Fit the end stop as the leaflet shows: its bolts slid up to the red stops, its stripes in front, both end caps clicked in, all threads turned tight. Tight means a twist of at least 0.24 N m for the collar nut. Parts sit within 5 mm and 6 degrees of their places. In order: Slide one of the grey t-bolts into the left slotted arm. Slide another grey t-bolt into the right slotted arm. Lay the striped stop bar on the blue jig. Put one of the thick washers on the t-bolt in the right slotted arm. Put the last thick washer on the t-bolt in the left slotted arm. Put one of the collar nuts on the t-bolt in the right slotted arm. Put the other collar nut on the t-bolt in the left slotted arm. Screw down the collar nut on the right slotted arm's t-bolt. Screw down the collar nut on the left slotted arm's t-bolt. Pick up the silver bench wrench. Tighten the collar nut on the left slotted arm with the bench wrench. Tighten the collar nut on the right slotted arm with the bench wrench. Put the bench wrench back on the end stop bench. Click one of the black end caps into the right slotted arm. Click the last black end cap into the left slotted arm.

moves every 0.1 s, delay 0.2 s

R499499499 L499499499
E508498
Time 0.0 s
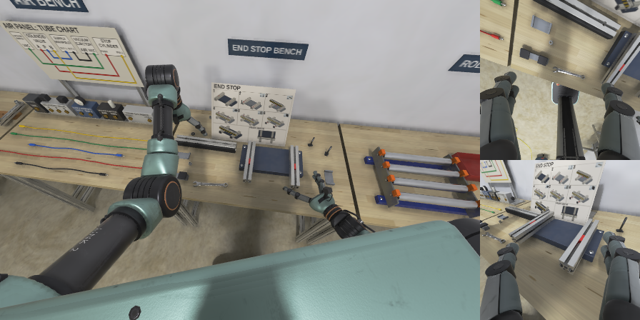C556 R561666334458529586590502543126t500425646i512574647m488574647e603606218 L446630366500600500598500517126t500575645i512426647m488426647e449597290 E490557

E525494
E541491
L499499498 E542491
hold
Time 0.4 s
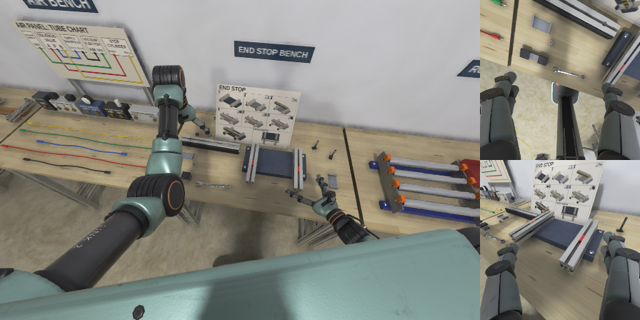C555 R569666329464529589593502536126t500425646i512574647m488574647e601607210 L456630369500600500599500510126t500575645i512426647m488426647e454597293 E494556

hold
hold
hold
hold
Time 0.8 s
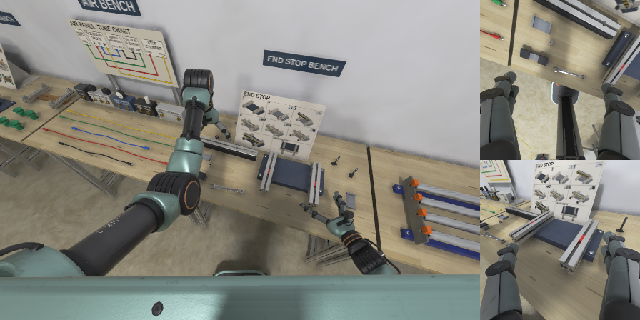C554 R578667321474529592596502527126t500425646i512574647m488574647e598607200 L470631372500600500600500500126t500575645i512426647m488426647e460597297 E500554

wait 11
Rt500507500i500493500m500493500
Rt500512500i500488500m500488500
R500498498500500501500t500511500i500489500m500489500
Rt500509499i500490499m500490499
Rt500507500i500489500m500489500
R499499499t500506500i500489500m500489500
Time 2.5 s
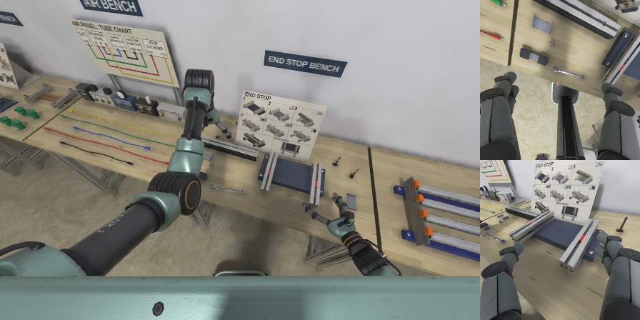C554 R578667321473529592596503527108t500436646i512562647m488562647e599607200 L470631372500600500600500500126t500575645i512426647m488426647e460597297 E500554

Rt500506500i500488500m500488500
Rt500506500i500489498m500489498
Rt500507500i500489494m500489494
Rt500508500i500488488m500488488
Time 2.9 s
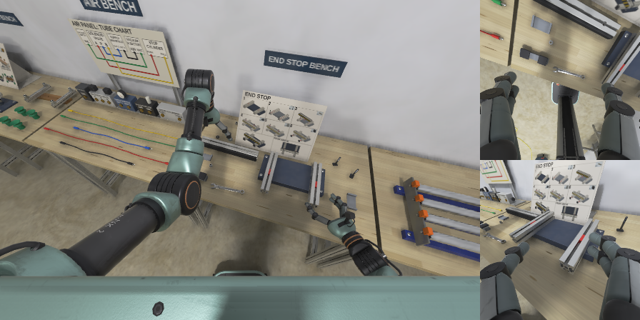C554 R578667321473529592596503527088t500444646i512549647m488549647e598607200 L470631372500600500600500500126t500575645i512426647m488426647e460597297 E500554

R498498498t500509499i500488486m500488486
Rt500509495i500489489m500489489
R499498498t500509491i500490494m500490494
Rt500509488i500490498m500490498
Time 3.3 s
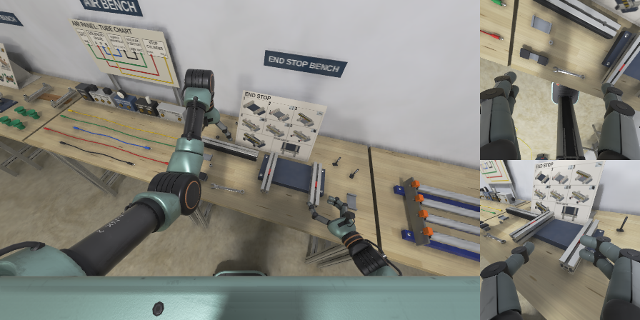C554 R578666320473529592596503527059t500455645i512531632m488531632e598607199 L470631372500600500600500500126t500575645i512426647m488426647e460597297 E500554

Rt500512488i500495500m500495500
Rt500510492i500495500m500495500
Rt500508496
Rt500506499
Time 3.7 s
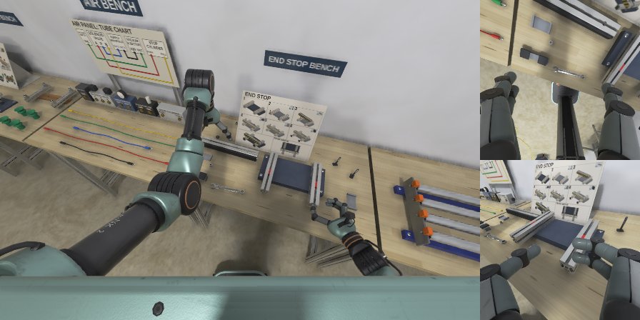C554 R578666320473529592596503527040t500467632i512524631m488524631e599606199 L470631372500600500600500500126t500575645i512426647m488426647e460597297 E500554

Rt500505500
Rt500504500
Rt500505498i500498499m500498499
R500498502500501499500t500500499i500499500m500499500
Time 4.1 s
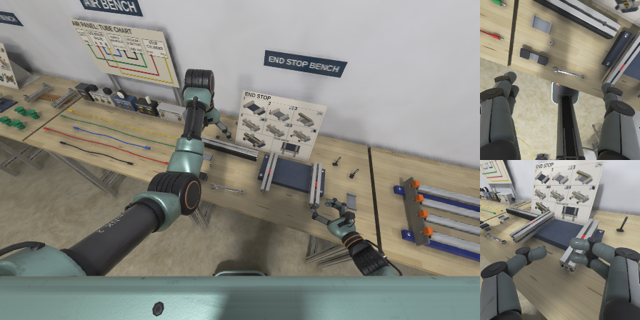C554 R578666320473529592596503527029t500475630i512521630m488521630e599606199 L470631372500600500600500500126t500575645i512426647m488426647e460597297 E500554

R503498507501503498500t500503499i500497499m500497499
R506498513502505498500t500501501i500501501m500501501
R508498518502506497500t500501501
R509498523501507496500
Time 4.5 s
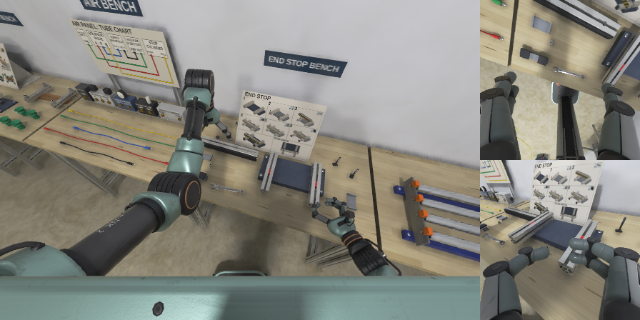C554 R580666323477528593597501523025t500478629i512519630m488519630e597608201 L470630372500600500600500500126t500575645i512426647m488426647e460597297 E500554

R510499528501508496500i500501500m500501500
R509499531500509497500
R506499534499508497500
R501499535498507498500
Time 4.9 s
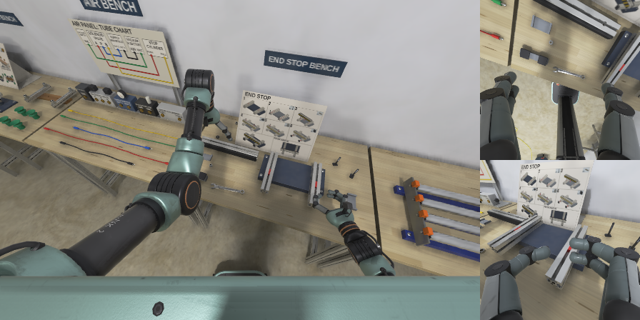C554 R584666333487528595599497514026t500478630i512521631m488521631e593614207 L470630372500600500600500500126t500575645i512426647m488426647e460597297 E500554

R495498536498505499500
R489496538498502499500
R483494539497499500500
R476491540497496501500
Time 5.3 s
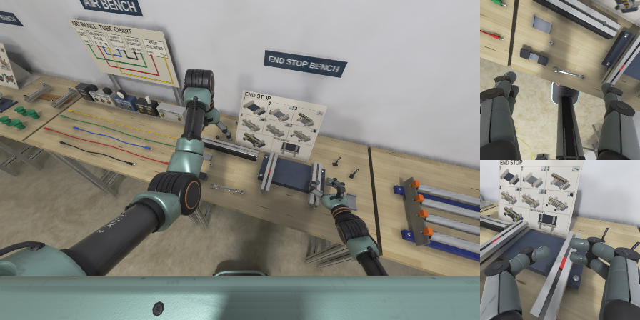C554 R583666350497531595600495505026t500478630i512521631m488521631e585622219 L470631372500600500600500500126t500575645i512426647m488426647e460597297 E500554

R471487539499494502500
R467483536500492503500
R465479534501490503500
R464476531503489503500
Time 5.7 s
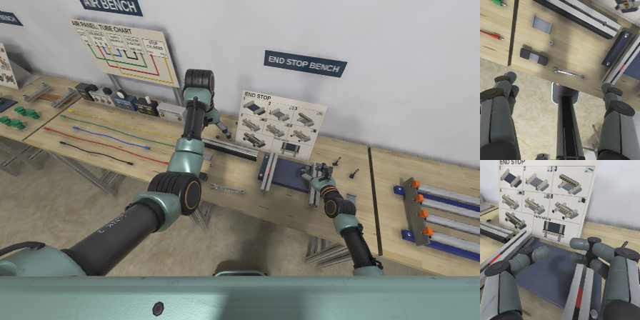C554 R572661366488532594599498513026t500478630i512521631m488521631e577626233 L470631372500600500600500500126t500575645i512426647m488426647e460597297 E500554

R466475527504489502500
R469475522505490502500
R473476518505492502500
R479481512504494501500
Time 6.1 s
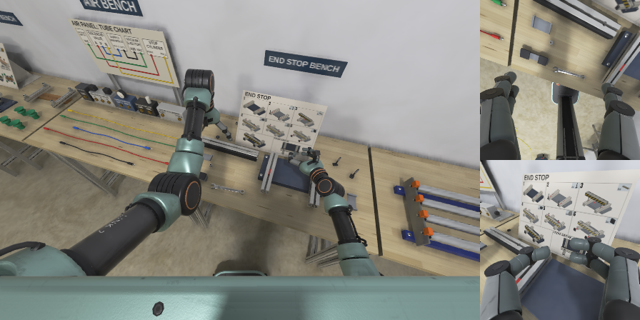C554 R559653377475528593597500526026t500478630i512521631m488521631e572627245 L470631372500600500600500500126t500575645i512426647m488426647e460597297 E500554

R485485508503495500500
R492491503
hold
hold
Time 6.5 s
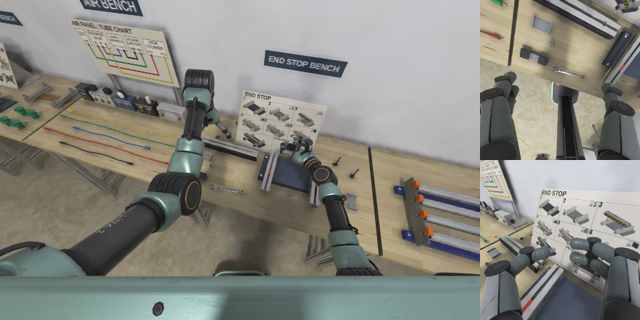C554 R551646383467523592594499534026t500478630i512521631m488521631e569627249 L470631372500600500600500500126t500575645i512426647m488426647e460597297 E500554

hold
hold
L493497497504500500500
L486493496509499500500
L475489494516498500500
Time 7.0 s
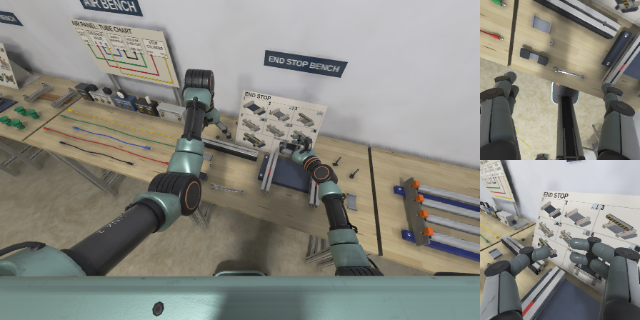C554 R551646383467523592594500534026t500478630i512521631m488521631e569627249 L469630372500600502600500500126t500575645i512426647m488426647e460598296 E500554

L466485492521497500500
L457482490526497500500
L452480490530496500500
L451480490531496500500
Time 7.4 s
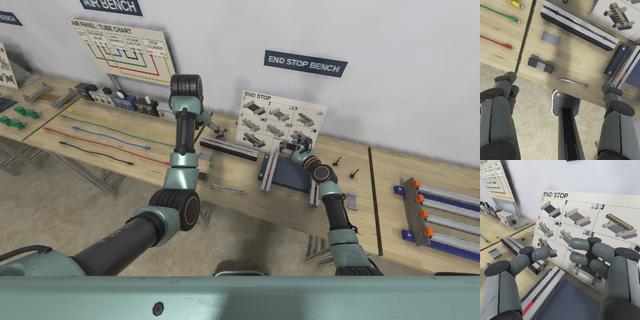C554 R551646383467523592594500534026t500478630i512521631m488521631e569627249 L457625370500596530600499503126t500575645i512426647m488426647e456610285 E500554

R499499500 L454481491529497499500
L465484493523498499500
L477489495515499499500
L489495497508499500500
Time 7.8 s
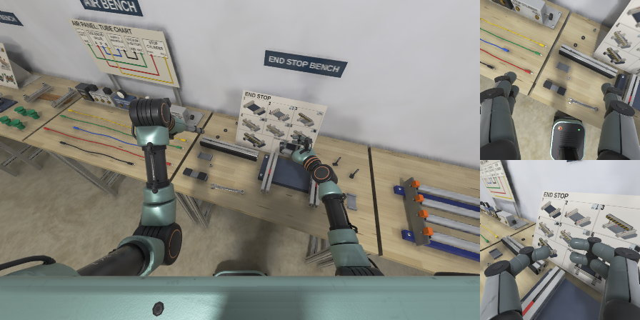C554 R551646383467523592594500534026t500478630i512521631m488521631e569627250 L439617368499576564600496507126t500575645i512426647m488426647e440622269 E500554

R501500499500500501500
hold
hold
hold
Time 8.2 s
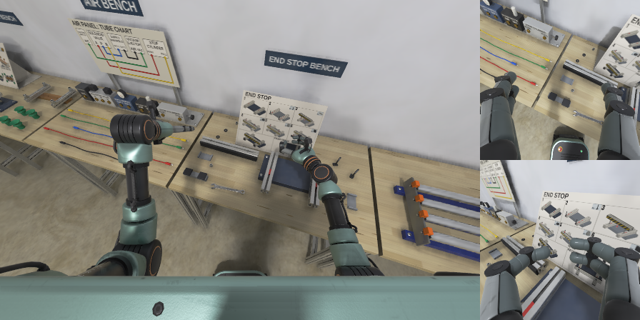C554 R551646383467522592594500534026t500478630i512521631m488521631e569627250 L436616367498572570600495508126t500575645i512426647m488426647e436624265 E500554

hold
L499499498
L499498498
hold
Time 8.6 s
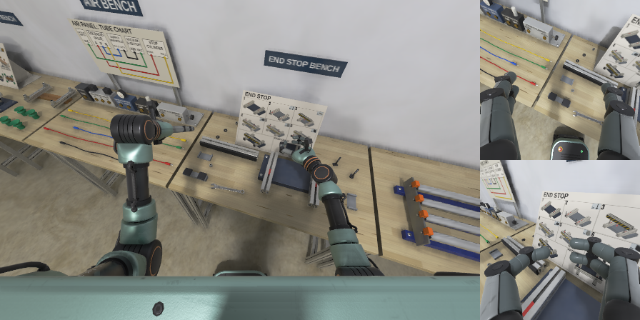C554 R551646383467522592594500534026t500478630i512521631m488521631e569627250 L436616367498572570600495508126t500575645i512426647m488426647e436624265 E500554

hold
L500499498
hold
B501500499
B503501492
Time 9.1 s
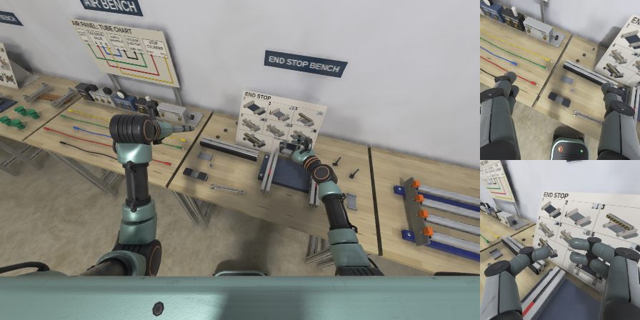C554 R551646383467522592594500534026t500478630i512521631m488521631e569627250 L436615367498572570600496508126t500575645i512426647m488426647e435624265 E500554

B508503480
B514505466
B520506454
B525507443
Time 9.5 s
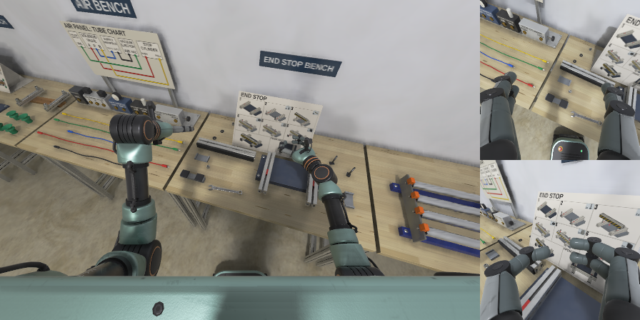C554 R551646384467522592594500534026t500478630i512521631m488521631e569627251 L436615368498572570600495508126t500575645i512426647m488426647e435624266 E500554

L500500501 B529509434
B531509428
B533509423
B534509420
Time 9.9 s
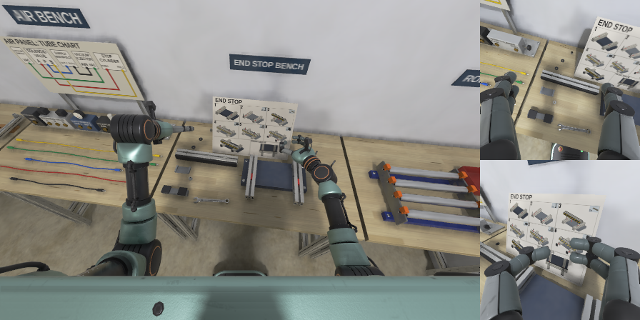C554 R551646383467523592594500534026t500478630i512521631m488521631e569627250 L436616367498572569600495508126t500575645i512426647m488426647e435624261 E500554

B534510420
B534510421
B532509426
B528508434
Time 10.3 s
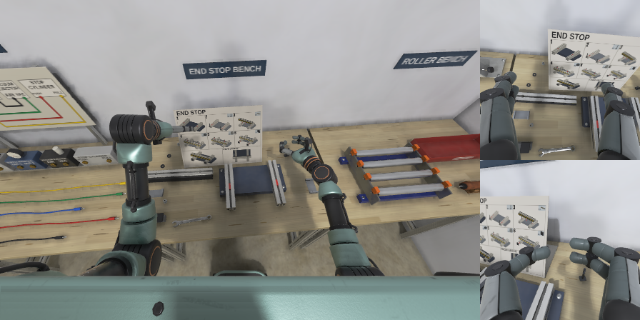C554 R551646383467522592594500534026t500478630i512521631m488521631e569627250 L436615367498572570600496508126t500575645i512426647m488426647e435624265 E500554

B524507442
B520506451
B515505464
B510504477
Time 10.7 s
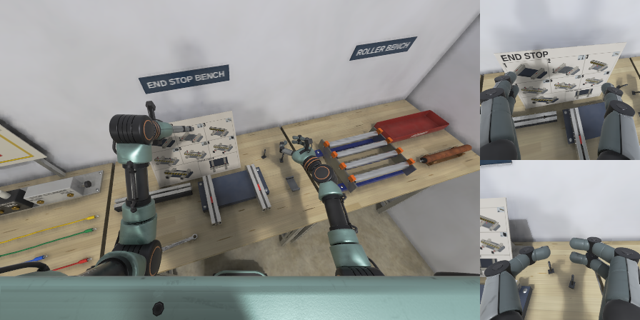C554 R551646382467523592594500534026t500478630i512521631m488521631e569627249 L436615367498572569600496508126t500575645i512426647m488426647e435624262 E500554

B504502489
hold
hold
hold
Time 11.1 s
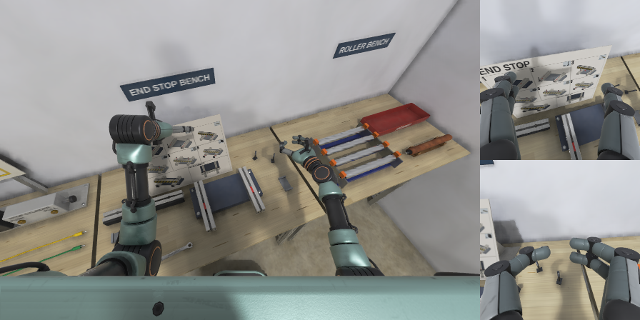C554 R551646382467523592594500534026t500478630i512521631m488521631e569627249 L436616367498572569600496508126t500575645i512426647m488426647e436624264 E500554

hold
hold
hold
hold
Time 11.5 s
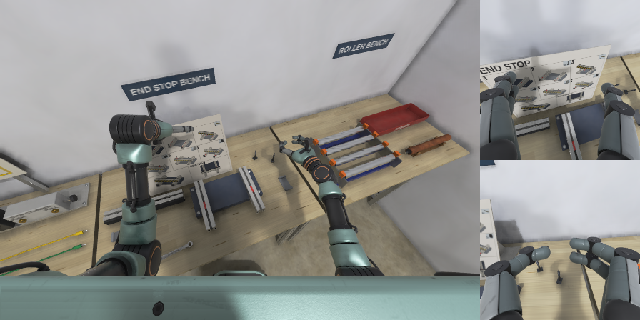C554 R551646383467522592594500534026t500478630i512521631m488521631e569627250 L436615367498572570600496508126t500575645i512426647m488426647e435624265 E500554

hold
hold
hold
R500500499 L500501499
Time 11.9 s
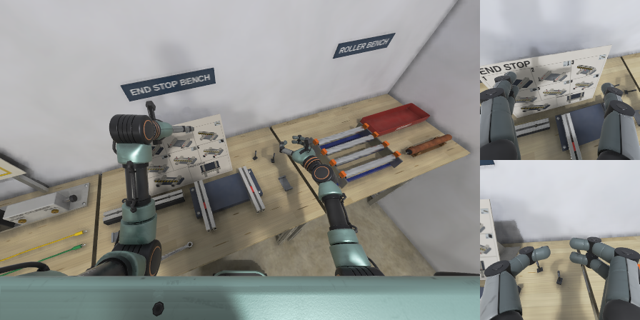C554 R551646383467522592594500534026t500478630i512521631m488521631e569627250 L436615367498572570600495508126t500575645i512426647m488426647e435624265 E500554

R500505500e500506502 L500505500e500505501
R500511499e500513502 L500512499e500513501
R500518499e500520501 L500518499e500519501
R500522499e499521501 L500522499e500522500
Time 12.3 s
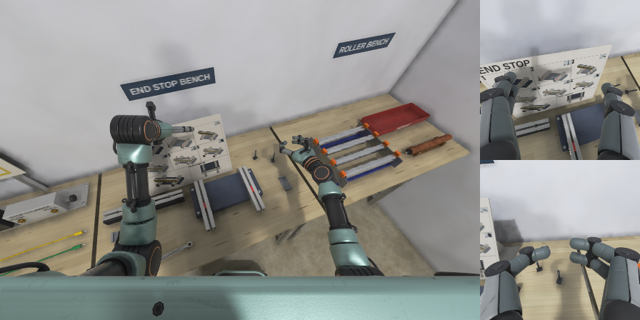C554 R551646383467522592594500534026t500478630i512521631m488521631e569627250 L436616367498572570600496508126t500575645i512426647m488426647e435624265 E500554

R500527499e499522502 L500526499e500523498
R499524499e499521501 L500524499e500522499
R500521499e499521501 L500521498e500522500
R500519499e500521501 L500519498e500521501
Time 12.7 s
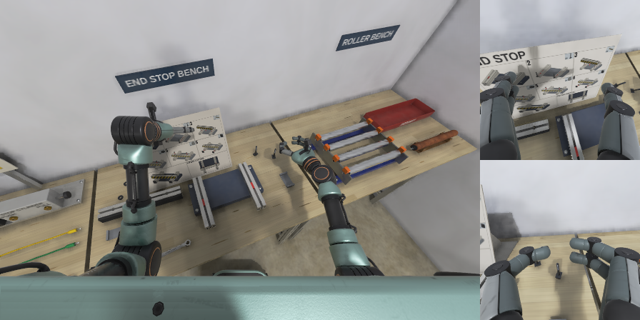C554 R551648383467522592594500534026t500478630i512521631m488521631e569626250 L436617367498572569600495508126t500575645i512426647m488426647e435623264 E500554

R500520499e500521501 L500520499e500521501
R500521499e500522501 L500521499e500521501
R500520499e500522501 L500520499e500521501
R500520499e500521501 L500521499e500521501
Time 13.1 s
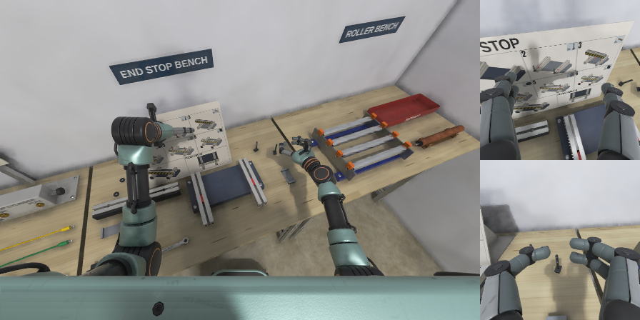C554 R551648383467522592594500534026t500478630i512521631m488521631e569627250 L436617367498572569600495508126t500575645i512426647m488426647e435624264 E500554

R500521499e500522501 L500521499e500521501
R500520499e500521501 L499519499e500521501
R500519499e500521501 L500519499e500521502
R500520499e500522501 L500520499e500521501
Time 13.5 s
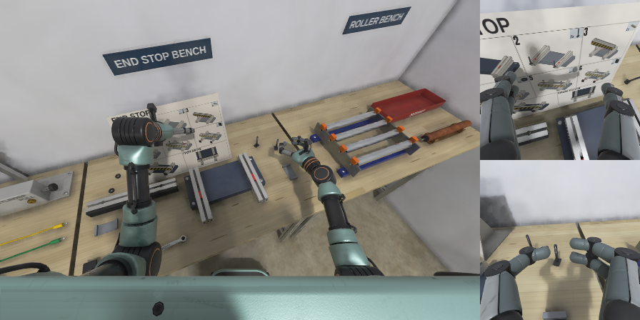C554 R551648383467522592594500534026t500478630i512521631m488521631e569626250 L436617367498572570600496508126t500575645i512426647m488426647e435623264 E500554

R500518499e500522501 L500518499e500521502
R500513499e500520500 L500513499e499518505
R500506499e500512500 Le500511504
hold
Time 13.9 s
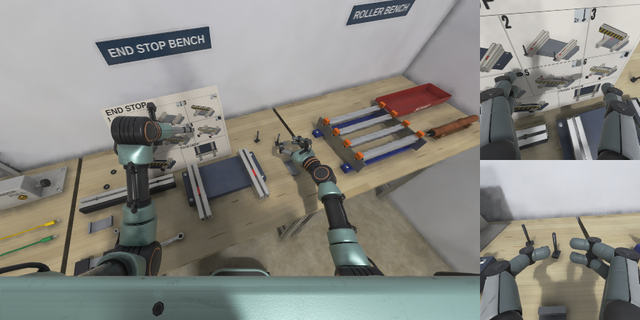C554 R551646383467522592594500534026t500478630i512521631m488521631e569626250 L436615367498572570600495508126t500575645i512426647m488426647e435623264 E500554

hold
L499501498
hold
L500500499
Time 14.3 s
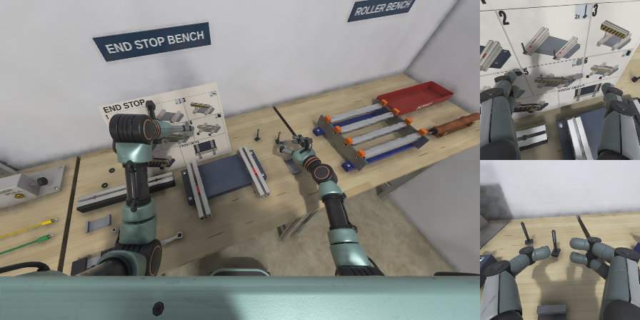C554 R551646383467522592594500534026t500478630i512521631m488521631e569627250 L436615367498572570600495508126t500575645i512426647m488426647e435624265 E500554

R497499499
R495499499500499500500
R493500498
R493500499500499500500
